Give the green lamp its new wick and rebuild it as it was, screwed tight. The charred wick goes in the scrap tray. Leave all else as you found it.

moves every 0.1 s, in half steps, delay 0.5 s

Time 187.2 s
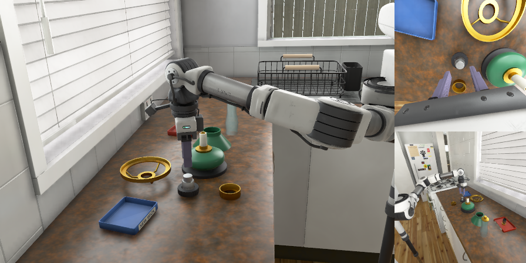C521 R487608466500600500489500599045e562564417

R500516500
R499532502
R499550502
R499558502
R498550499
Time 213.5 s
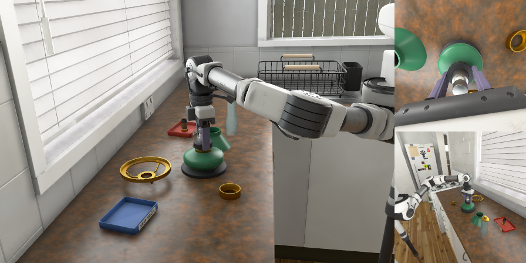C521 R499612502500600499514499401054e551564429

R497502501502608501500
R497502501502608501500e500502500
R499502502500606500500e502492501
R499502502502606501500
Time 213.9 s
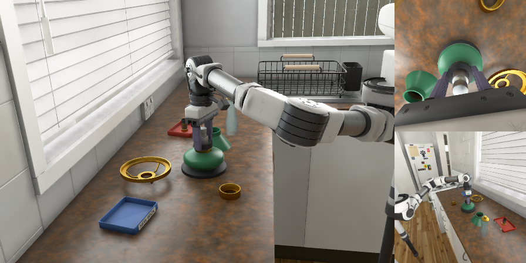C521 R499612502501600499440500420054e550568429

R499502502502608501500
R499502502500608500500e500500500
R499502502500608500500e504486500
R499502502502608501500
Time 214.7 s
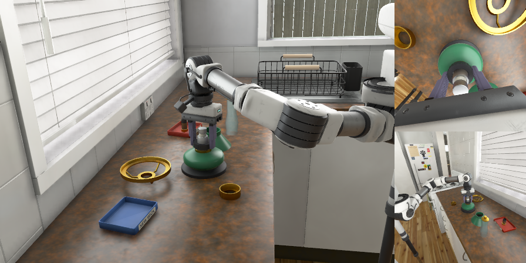C521 R498612502500600499419501558054e550569429

R500502500500608500500
R500502500500604500500
R501502498500586500500
R501500498500564500510
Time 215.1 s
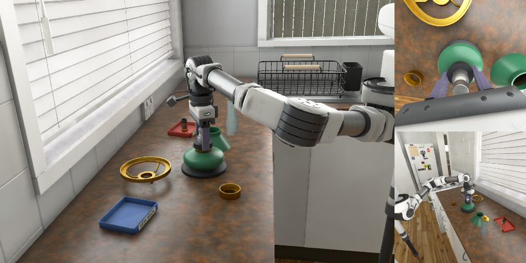C521 R498612502500600499483501599054e550568429

R501500498500536500509
hold
hold
hold
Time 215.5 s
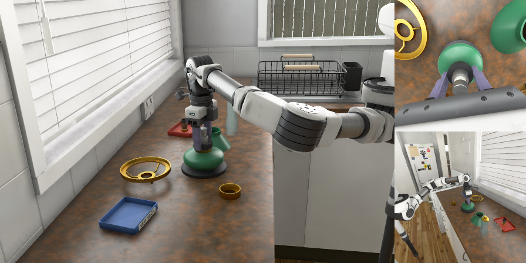C521 R498612502500600499555501584054e549571429

hold
hold
hold
R500500500500478500500
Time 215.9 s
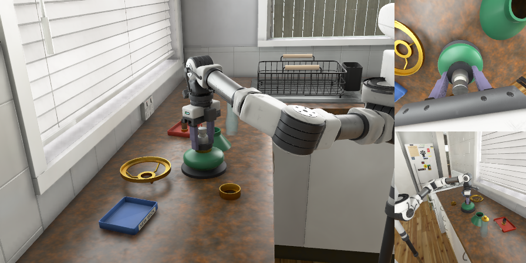C521 R498612502500600499572501569060e549572429

R500500500500452500500
R500500500501424498500
R500500500501406498500e507476499
R500498500500396500500
R500498500500392500500
R499500502500392500500
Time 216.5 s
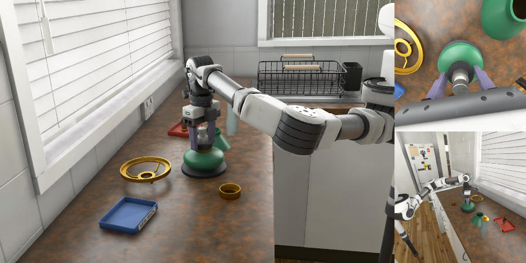C521 R498612502500600499568501573063e549572429

R499500502500392500500
R502500501500394500500
R502500501500394500500
R500500500500392500500
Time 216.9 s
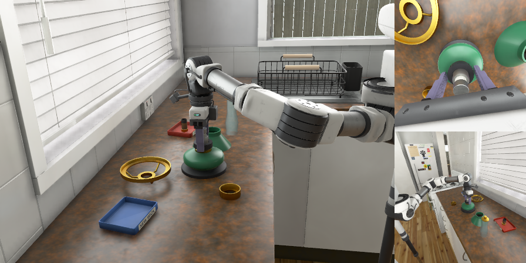C521 R498612502500600499512500599063e550568429

R498500499500392500500
R500500500500392500500
R500500500500392500500e504488502
R500500500500394500500e499504497
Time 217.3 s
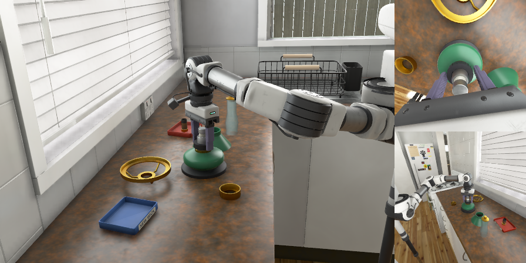C521 R498612502500600499438501579063e552563429

R500500500500394500500
R500500500500392500500e499506497
R500500500500392500500
R500502500500392500500e501500498
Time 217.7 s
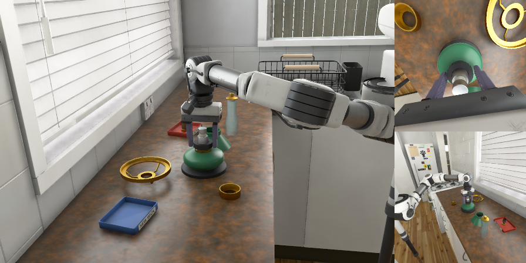C521 R498612502500600499401500513063e553557430

R500500500500392500500e499508497
R502500501500394500500
R500500500500394500500e504492502
R500498500500392500500e498504499
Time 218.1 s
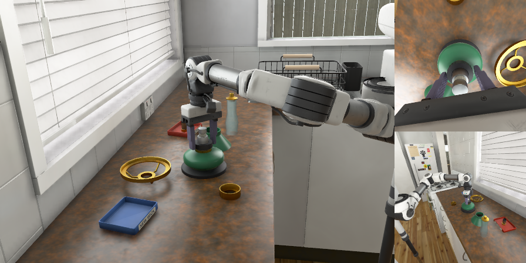C521 R498612502500600499420499440063e553557430

R500500500500392500500
R500502500500392500500e498504499
R500500500500392500500e498506499
R500500500500394500500
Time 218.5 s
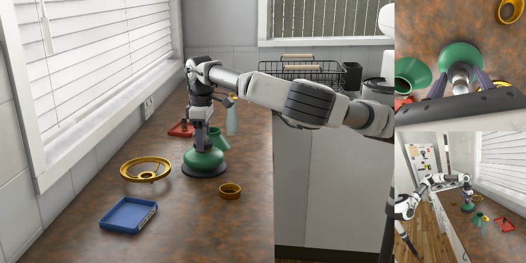C521 R498612502500600499485499401063e553558430

R500500500500394500500e502496501
R500500500500392500500e498504499
R500500500500396500500
R500500500500414500500
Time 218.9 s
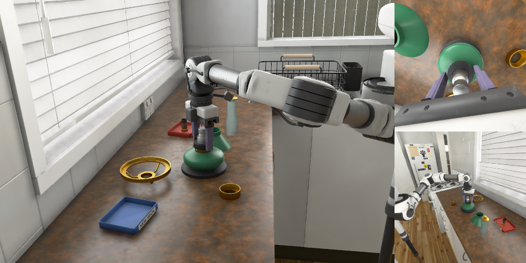C521 R498612502500600499559499419063e553557430

R500500500500436500500
R500500500500464500500
R500500500
hold
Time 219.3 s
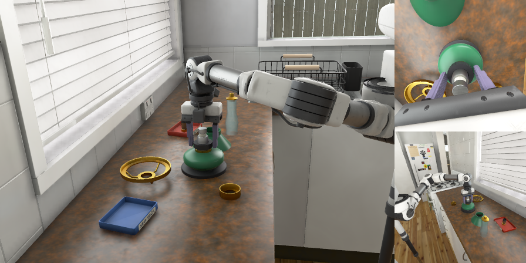C521 R498612502500600500599500484063e553557430

R500500500500500500479
hold
R500500500
hold
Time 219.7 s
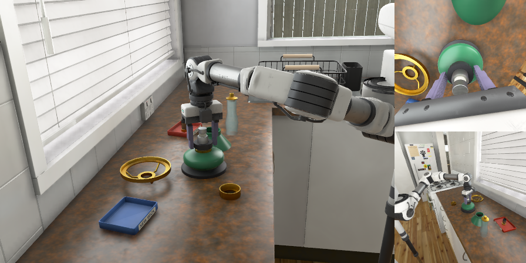C521 R498612502500600499595500531063e555554431

hold
hold
R500500500500524500500e495514497
R500498500500548500500
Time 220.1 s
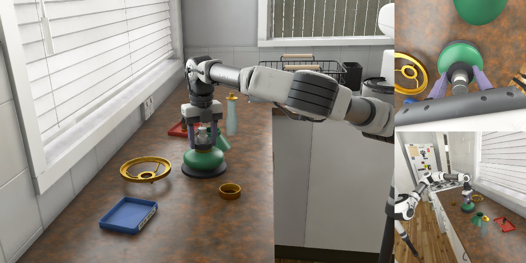C521 R498612502500600499595500532055e555554431

R500498500500574500500
R500498500500594500500
R500498500500604500500
R498498499500604500500
R498498499500604500500
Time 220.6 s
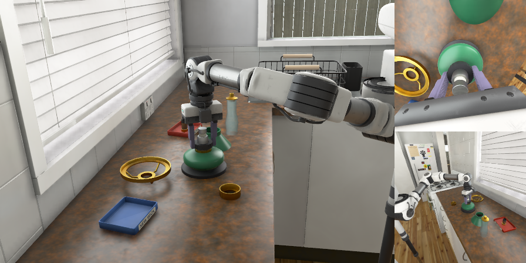C521 R498612502500600499598500522054e554555430

R498498499500604500500
R498500499500604500500
R498500499500606500500
R498502499500606500500e491530500
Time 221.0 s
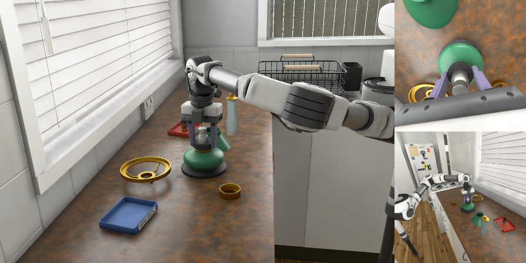C521 R499612502500600499590500456054e553560430

R498502499500604500500
R497504501500604500500e497508501
R497504501500604500500e502492501
R497504501500606500500
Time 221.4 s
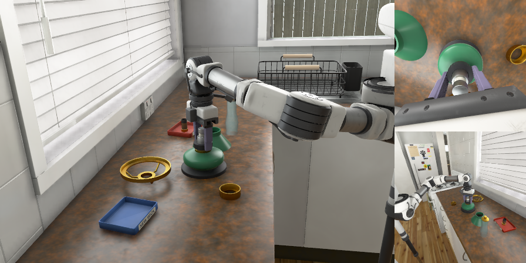C521 R499612502500600499536499407054e551565429

R497506501500606500500
R497506501502606501500e498510499
R499508502502604501500e503492499
R499508502500604500500e503492499
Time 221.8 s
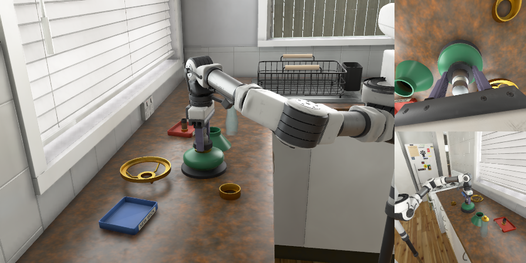C521 R499612502500600499462500408054e550569429

R499510502500606500500
R499510502502606501500
R499512502500604500500e502502496
R499512502500604500500e504492497
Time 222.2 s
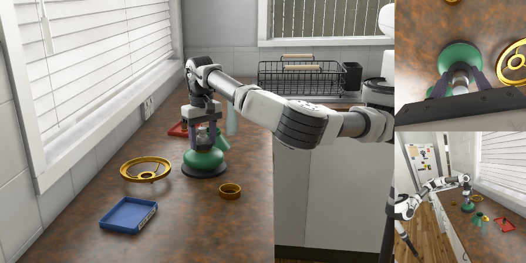C521 R499612502500600499408500460054e550569429

R499512502502604501500e502504496
R500512500500598500500
R500512500500588500500
R502512501500574500500e505494496
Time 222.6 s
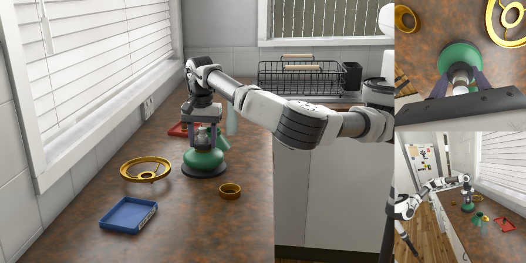C521 R498612502500600499406501533054e549570429

R502512501500562500500e506486497
R502512501500550500500e505494496
R500512500500542500500
R497512501500532500500
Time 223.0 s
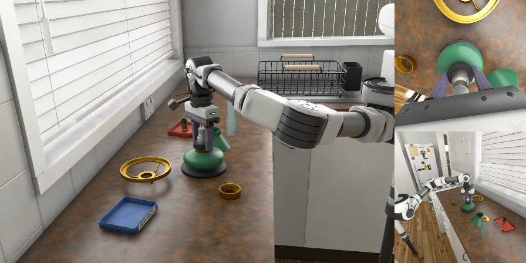C521 R498612502500600499451501587054e550569429

R499512502501526498500
hold
R500512500
hold
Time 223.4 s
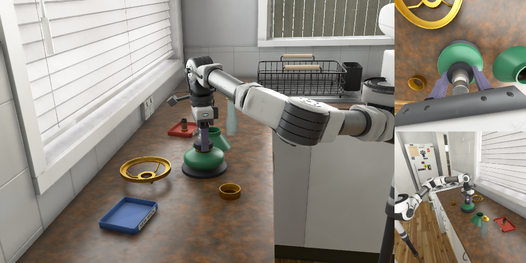C521 R499612502500600499489501599054e550568429

hold
R500506500
R500500500501502498510
hold
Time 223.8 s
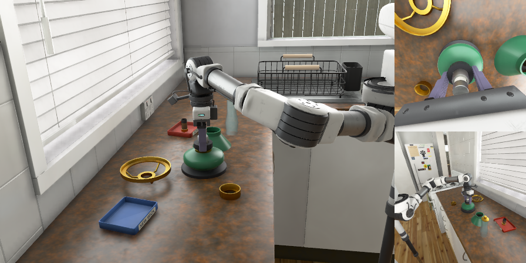C521 R498612502500600499502501600054e550569429

hold
hold
R502500501500500500500
hold
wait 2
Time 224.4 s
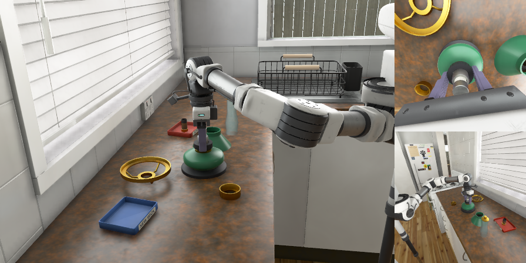C521 R498612502500600499502501600059e550568429

R500482500
R500460500
R500430500
R498412499
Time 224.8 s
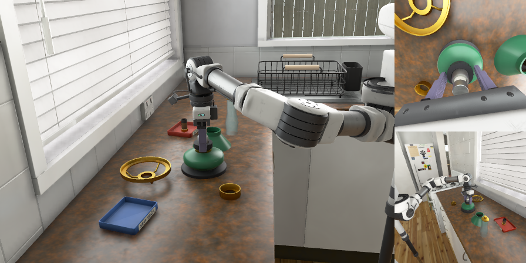C521 R498612502500600499503501600064e550568429

R484418496
R464442490
R433478481500502500500
R408506473
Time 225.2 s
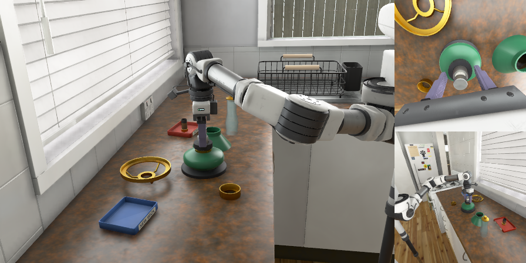C521 R498607502500600499502501600064e550566430

R400530471
R402546472500502500500
R407558472
R411568472
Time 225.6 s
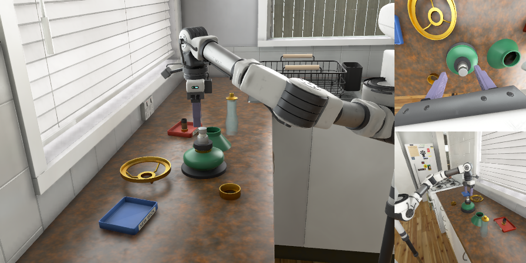C521 R493591500500600499503501600064e550559434

R418572475
R428574478501502503500
R453564487
R479550493
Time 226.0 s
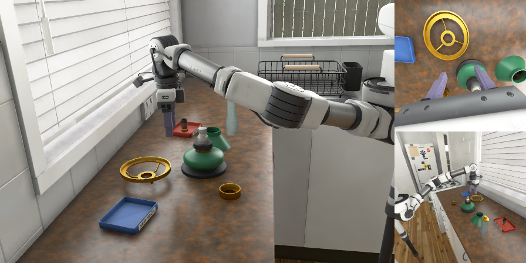C521 R473598494501600499504501600064e544562442

R496528500
hold
hold
hold
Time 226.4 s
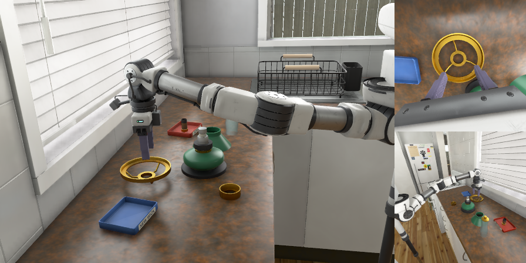C521 R458612489501600500505500600064e538570450

hold
R497514501
R495528502
R497548501
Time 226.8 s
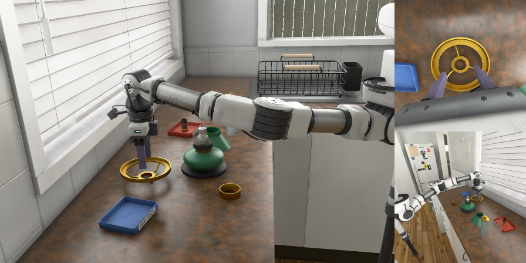C521 R456617489500600500505500600064e538573451

R500556500
R500548500
R499532502
R500516500
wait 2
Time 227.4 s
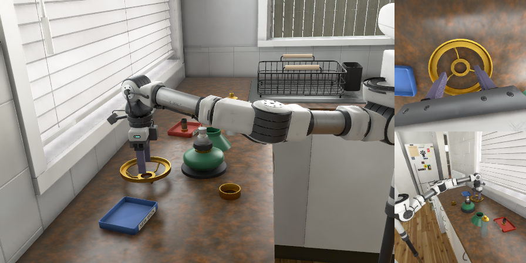C521 R456622489500600499505501600064e537576451

R498500499500500500474
hold
R500500500
hold
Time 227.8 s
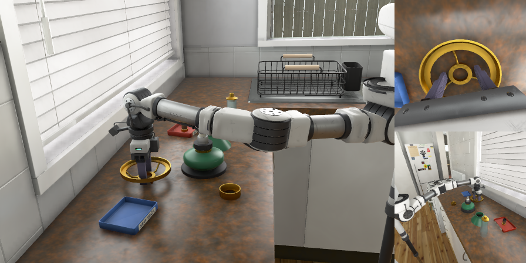C521 R456630489500600500505500600064e537579449

hold
hold
hold
hold
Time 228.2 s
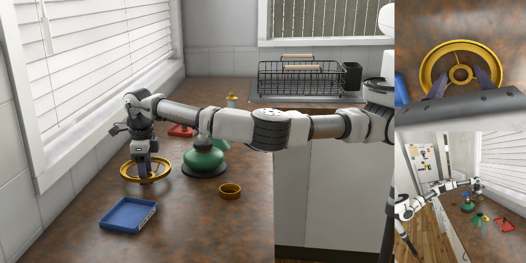C521 R456630489500600500505500600056e537579449

R500482500
R504460502
R520428506500502500500
R537408510500504500500
R551398515498506499500
R559402517499506497500
R564406520501506498500
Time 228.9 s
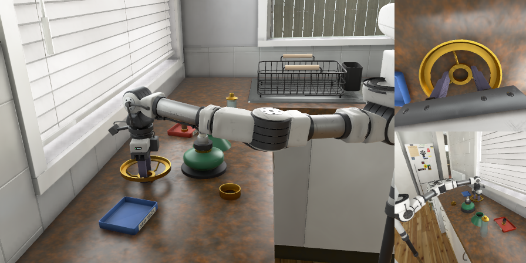C521 R456628489500600500505500600051e537579449

R570410521501506498500
R580422524500508500500
R590436527500508500500
R596452528501506498500
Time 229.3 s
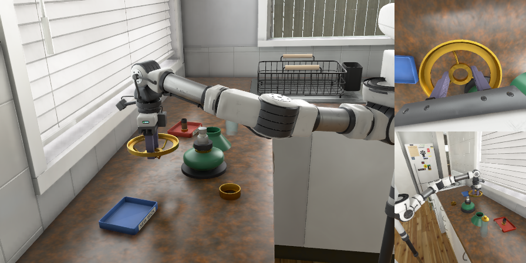C521 R464609492500600499508501600051e540570447

R596466528499506497500
R574494523
R548520516501504498500
R523540508
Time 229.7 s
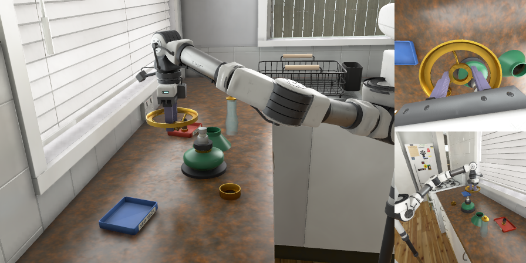C521 R479592496499600499513501599051e545561442

R508542502
R500528500
hold
hold
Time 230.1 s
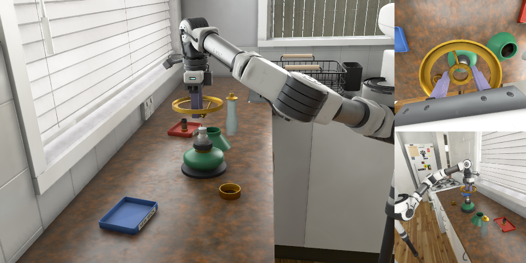C521 R496587501500600499516501599051e550556435

hold
hold
R500510500
R500524500
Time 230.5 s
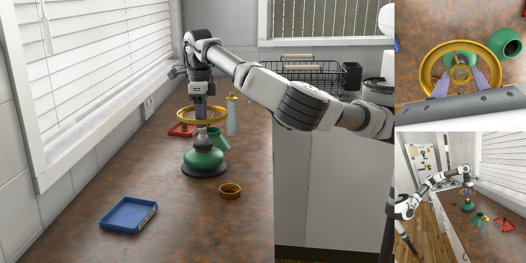C521 R498594502500600500517500598051e550560433

R498536499
R498542499
R500536500
R500528500
R500522500
R500522500
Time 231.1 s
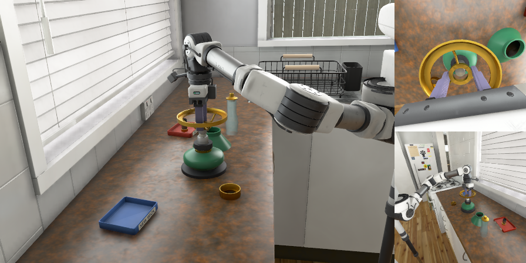C521 R498597502500600500517500598051e550562432

R500520500
R500518500
hold
hold
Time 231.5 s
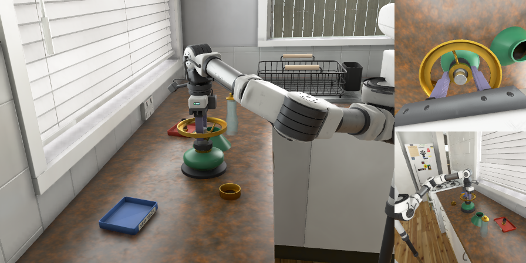C521 R498605502500600500517500598051e550565431

R500504500498500499512
hold
hold
hold
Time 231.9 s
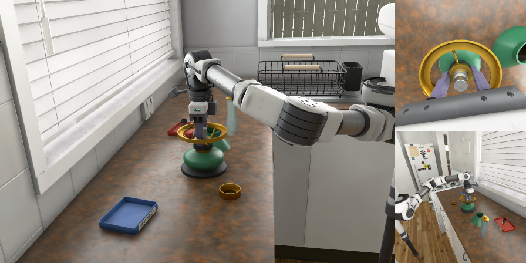C521 R498608502500600500517500598051e550568430

hold
hold
hold
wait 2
R500480500
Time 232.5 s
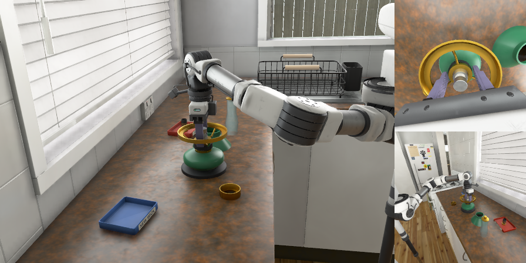C521 R498609502501600500517500598063e549568430

R501458498
R502430496
R505418491500498500500
R514436469500494500500
R524468440500488500500
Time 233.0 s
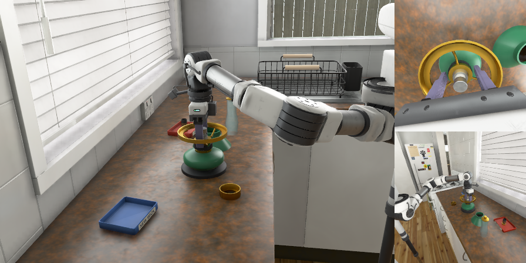C521 R498609502501600499517501598063e549568430

R534494414500484500500e558494431
R541508400500482500500e581478423
R543520396500480500500e588486422
R541532400500478500500
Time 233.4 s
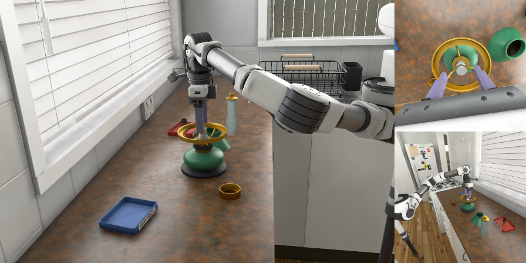C521 R498594501500600499516501599063e550562432

R534556414500478500500
R528578429498478499500
R521594448498480499500
R516596461500482500500
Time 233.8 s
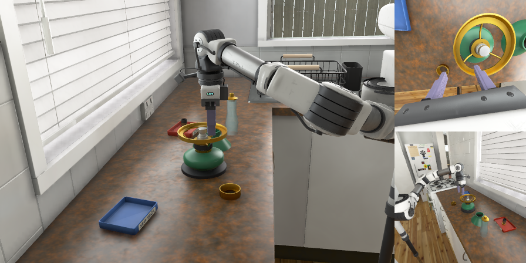C521 R506593482500600500505500600063e562558419

R509580478
R503556490500496500500
R499528497
R500510500
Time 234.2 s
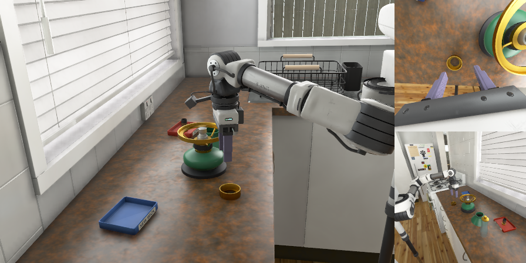C521 R513606465500600499489501599063e577563406

hold
hold
hold
R500508500
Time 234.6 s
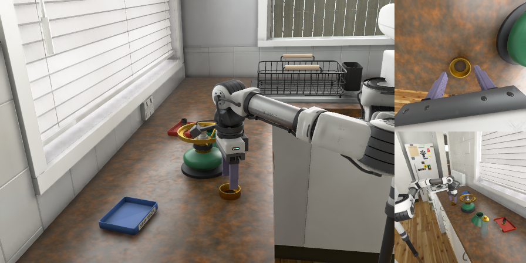C521 R515621461500600500482500598063e582572401

R500516500
R498524499
R498526499
R499524502
R500518500
R500510500
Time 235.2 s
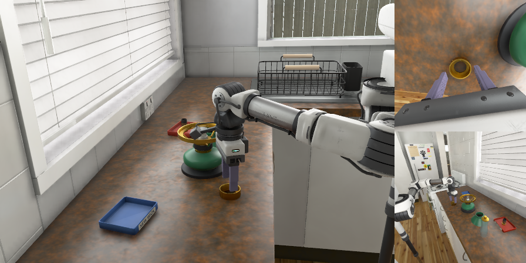C521 R515622461500600500482500598063e582572401

hold
R500500500
R500500500500500500479
hold
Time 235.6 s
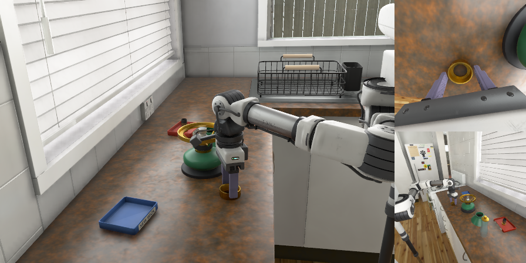C521 R515627461500600500482500598063e582575400

hold
hold
hold
hold
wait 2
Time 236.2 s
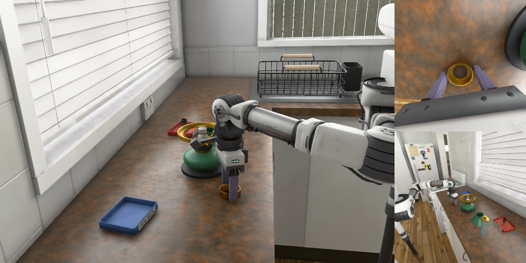C521 R515629461500600499482501598063e582575400

R500482500500498500500
R499460502500492500500
R497432505500464500500
R496416512500434500500
R496418516500412500500
R495434518500402500500e499430524
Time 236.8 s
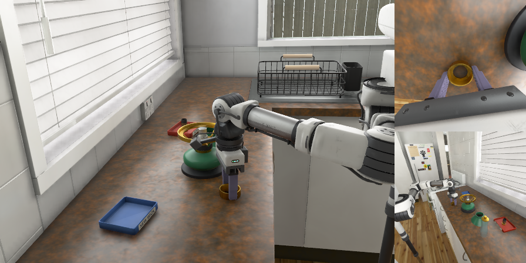C521 R515629461500600499482501598054e582575400

R493448519500396500500e500432525
R493454519500394500500e494458520
R493458519502394501500e488476519
R492462520502396501500e485488515
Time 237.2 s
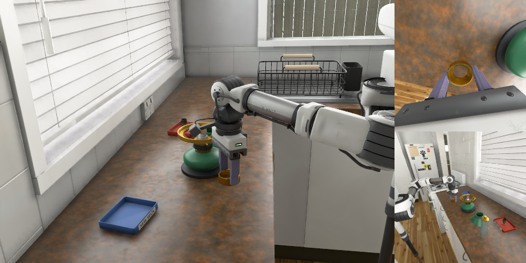C521 R514616462500600499458501591054e581568402

R492464523500396500500e484482519
R492466525500396500500e481486519
R489470526500394500500e482484522
R487474529502394501500e480488521
